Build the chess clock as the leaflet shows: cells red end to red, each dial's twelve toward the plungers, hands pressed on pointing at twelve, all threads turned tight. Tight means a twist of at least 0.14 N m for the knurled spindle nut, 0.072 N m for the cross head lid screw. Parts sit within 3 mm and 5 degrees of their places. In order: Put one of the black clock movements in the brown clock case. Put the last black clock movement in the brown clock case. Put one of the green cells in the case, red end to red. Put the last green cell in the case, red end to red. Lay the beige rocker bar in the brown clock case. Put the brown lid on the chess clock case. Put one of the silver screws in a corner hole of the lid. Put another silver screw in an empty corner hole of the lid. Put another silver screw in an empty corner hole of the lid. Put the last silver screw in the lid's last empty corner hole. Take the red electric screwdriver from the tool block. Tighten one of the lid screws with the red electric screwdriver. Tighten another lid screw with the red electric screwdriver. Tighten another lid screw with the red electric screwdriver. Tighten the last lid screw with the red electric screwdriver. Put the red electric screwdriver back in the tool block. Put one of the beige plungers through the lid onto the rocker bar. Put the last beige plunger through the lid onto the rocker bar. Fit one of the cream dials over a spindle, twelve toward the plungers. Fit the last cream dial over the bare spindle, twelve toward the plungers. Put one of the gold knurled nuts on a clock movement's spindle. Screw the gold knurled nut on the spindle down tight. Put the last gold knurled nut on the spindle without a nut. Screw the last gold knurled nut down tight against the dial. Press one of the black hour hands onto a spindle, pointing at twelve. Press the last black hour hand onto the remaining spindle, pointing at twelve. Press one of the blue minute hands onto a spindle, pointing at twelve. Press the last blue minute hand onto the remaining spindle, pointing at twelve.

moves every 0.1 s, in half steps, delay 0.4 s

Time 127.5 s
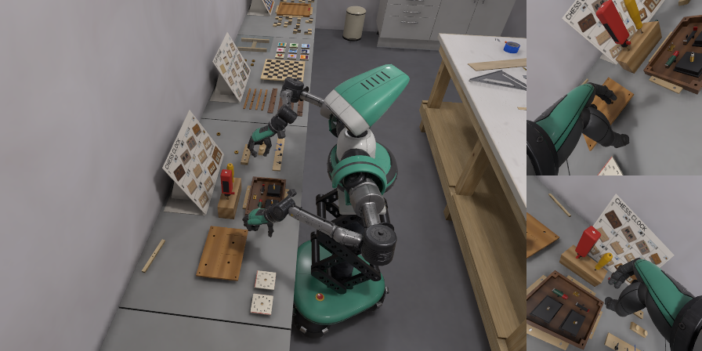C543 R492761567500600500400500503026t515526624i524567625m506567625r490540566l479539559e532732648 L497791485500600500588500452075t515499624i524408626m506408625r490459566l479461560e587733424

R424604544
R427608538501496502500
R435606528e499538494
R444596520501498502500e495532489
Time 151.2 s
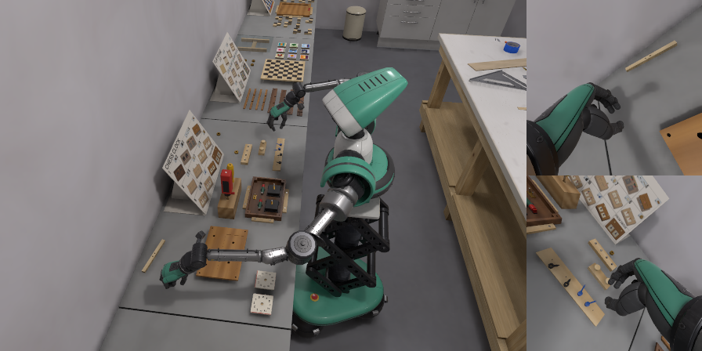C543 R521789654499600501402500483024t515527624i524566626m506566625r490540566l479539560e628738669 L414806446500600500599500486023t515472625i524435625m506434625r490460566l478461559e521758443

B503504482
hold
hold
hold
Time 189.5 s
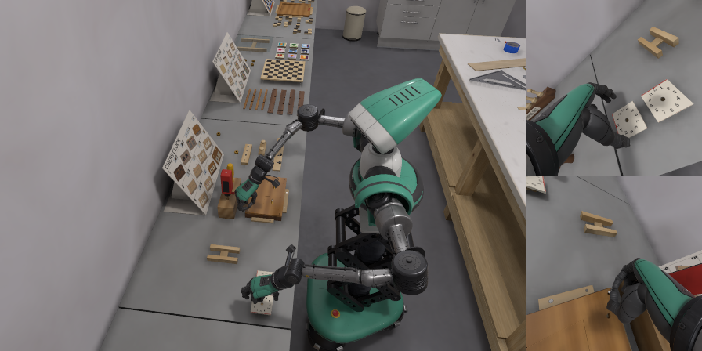C543 R483808527501600500422501437000t517536606i519555608m506543569r490541561l479540555e548748612 L500804421500600500599500488083t515503625i524404625m506404625r490460566l479461560e604732401

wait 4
R502500503498500504500
R501504506495500508500
R503508505
R501510502
R500508500
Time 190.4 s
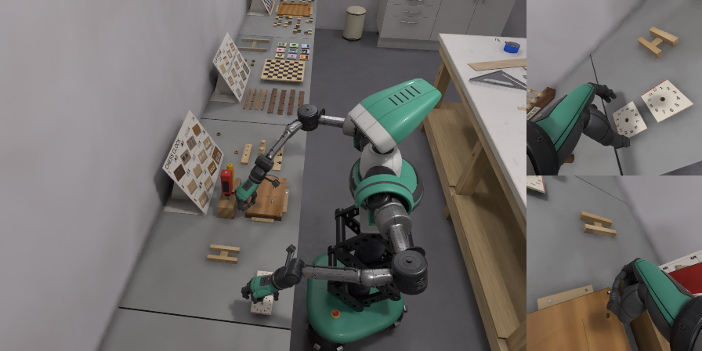C543 R483808527500600500422500437000t517536606i519555608m506543569r490541561l479540555e549748613 L500804421500600500599500488083t515503625i524404625m506404625r490460566l479461560e604732401

hold
hold
hold
hold
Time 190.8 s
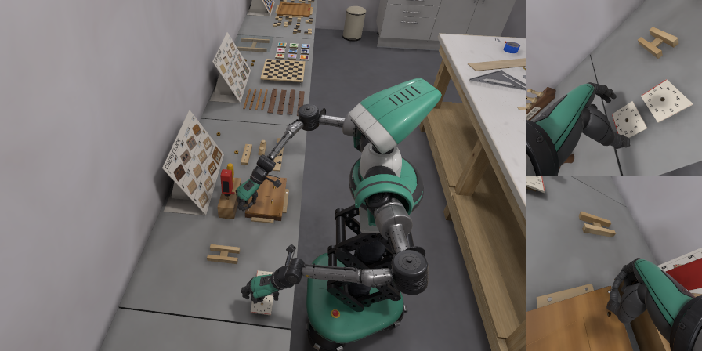C543 R483810528497600498422497437000t517536606i519555608m506543569r490541561l479540555e549749614 L500804421500600500599500488083t515503625i524404625m506404625r490460566l479461560e604732401

R500502500t500501500
R500506500t500500499i500499500
R500506500t500499500i500501500
Rt500498500i500502500
Rt500497500i499504500
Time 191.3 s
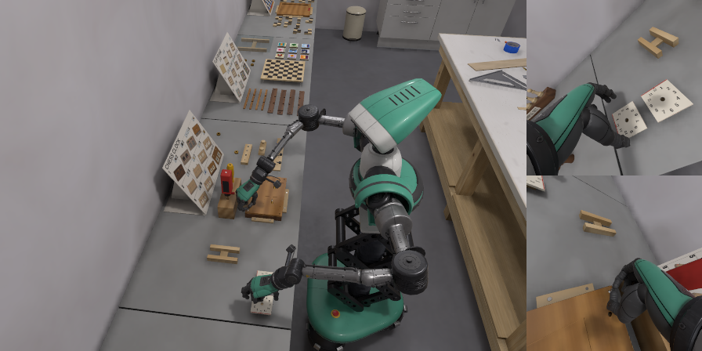C543 R483810527497600498422497437000t517536606i519555608m506543569r490541561l479540555e549749614 L500804421500600500599500488083t515503625i524404625m506404625r490460566l479461560e604732401

Rt500495501i499507500m500500501r500500501l500500501
Rt500496500i499507500m500500502r500500502l500500502
Rm500499503
Rm500500502r499500502l500500502
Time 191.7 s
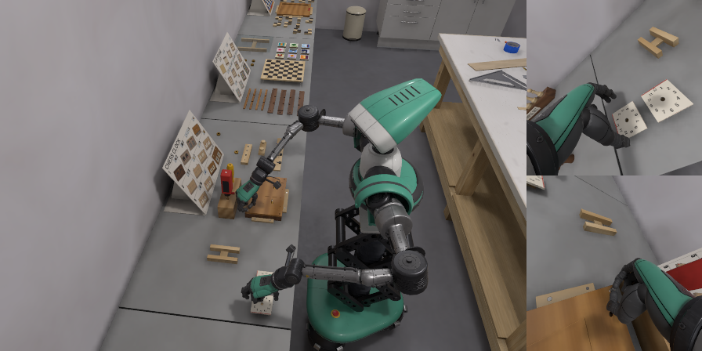C543 R483811527497600498422497437001t517534606i519557608m506543569r490541561l479540555e549750614 L500804421500600500599500488083t515503625i524404625m506404625r490460566l479461560e604732401

Rm500500502r499500502
Rm500500502
Rm500500502r500500501l500499501
R503496501m500501502r500499501
R511484507
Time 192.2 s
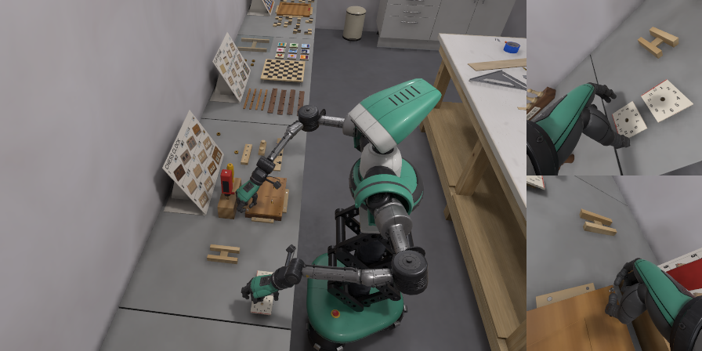C543 R483811527497600498422497437008t517530606i518564608m506543572r490541565l478540558e549750614 L500804421500600500599500488083t515503625i524404625m506404625r490460566l479461560e604732401

R521470520l501500501
R533470555500502500500r500500501
R540478593500506500500e551482584
R535488622499508498500e566484593
R524494635501510497500e572488587
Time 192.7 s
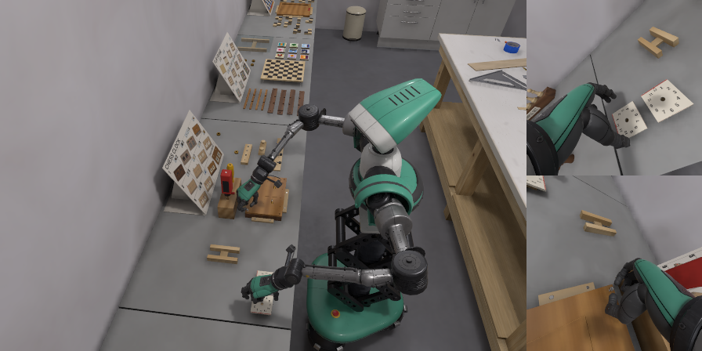C543 R486807530497600498422497437009t517530606i518564608m506544574r490540566l479539560e550748617 L500804421500600500599500488083t515503625i524404625m506404625r490460566l479461560e604732401

R511500641502512496500e576494578
R501502640502514496500e572494564
R494502640501514497500e570496553
R490506640501514497500e560498541
